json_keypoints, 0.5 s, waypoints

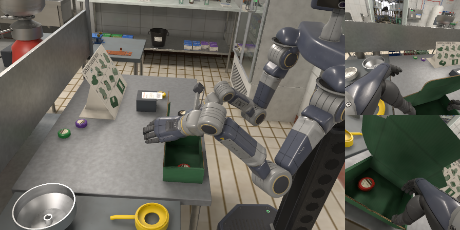R 470 -46 114, 0 0 -100, 100 -5 0, 73, tips 15 2 125, 21 91 125, 4 91 125, -12 91 122, -27 93 108. L 596 196 296, 1 -67 -75, -100 -1 0, 96, tips 15 12 123, 21 -106 124, 4 -106 125, -12 -107 121, -28 -104 102. Base. Camera 628 972 840, -6 -85 -53, -100 3 6
{"right": {"points": [469.9, -46.3, 233.6, 423.2, -43.3, 113.6, 516.5, -48.2, 113.6], "thumb": [15.3, 2.3, 124.7], "index": [20.9, 90.6, 125.5], "middle": [4.3, 90.9, 125.3], "ring": [-12.3, 91.3, 121.8], "little": [-27.5, 92.8, 107.9]}, "left": {"points": [594.6, 275.4, 385.4, 537.5, 195.0, 295.8, 653.5, 196.1, 295.9], "thumb": [14.9, 12.5, 122.9], "index": [20.7, -105.9, 124.1], "middle": [3.9, -106.2, 125.1], "ring": [-12.3, -107.0, 121.5], "little": [-28.1, -104.4, 102.2]}, "base": [0.0, 0.0, 0.000]}

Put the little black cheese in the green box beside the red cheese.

{"right": {"points": [463.5, -232.7, 211.8, 416.7, -230.1, 91.9, 509.8, -235.1, 91.8], "index": [20.9, 90.8, 125.5], "middle": [4.3, 91.0, 125.3], "ring": [-12.2, 91.5, 121.8], "little": [-27.4, 93.0, 108.2]}, "left": {"points": [594.7, 275.5, 385.4, 537.6, 195.1, 295.7, 653.6, 196.3, 295.9], "thumb": [14.6, 12.0, 123.2], "index": [20.2, -105.6, 124.0], "middle": [4.6, -106.5, 124.9], "ring": [-12.3, -106.9, 121.5], "little": [-28.2, -104.4, 102.2]}, "base": [0.1, -0.2, 0.000]}
